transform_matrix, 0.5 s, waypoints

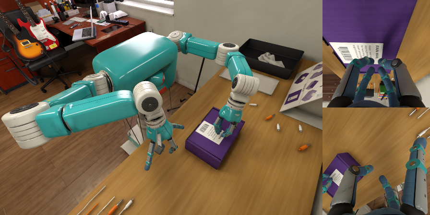R 457 -264 188, 25 2 -97, -97 -5 -25, 22, tips 0 -18 123, 92 0 112, 0 18 123, -96 0 108. L 552 -28 110, 2 -36 -93, 68 69 -25, 14, tips 0 14 123, 15 0 123, 0 -13 123, -14 0 123. Base. Camera 642 -446 672, -50 47 -73, 73 68 -6
right matrix: 0.049 -0.967 0.251 0.457 -0.999 -0.046 0.016 -0.264 -0.004 -0.251 -0.968 0.188; gripper: 0.022; thumb: 0.000 -0.018 0.123; index: 0.092 0.000 0.112; middle: 0.000 0.018 0.123; ring: -0.096 0.000 0.108
left matrix: -0.732 0.681 0.016 0.552 0.632 0.688 -0.357 -0.028 -0.254 -0.251 -0.934 0.110; gripper: 0.014; thumb: 0.000 0.014 0.123; index: 0.015 0.000 0.123; middle: 0.000 -0.013 0.123; ring: -0.014 0.000 0.123
base: 0.000 0.000 0.000

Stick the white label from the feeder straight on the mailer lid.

right matrix: 0.049 -0.967 0.251 0.456 -0.999 -0.046 0.016 -0.264 -0.004 -0.251 -0.968 0.188; gripper: 0.023; thumb: 0.000 -0.017 0.123; index: 0.095 0.000 0.109
left matrix: -0.732 0.681 0.016 0.547 0.632 0.688 -0.357 -0.031 -0.254 -0.252 -0.934 0.082; index: 0.014 0.000 0.123; middle: 0.000 -0.014 0.123
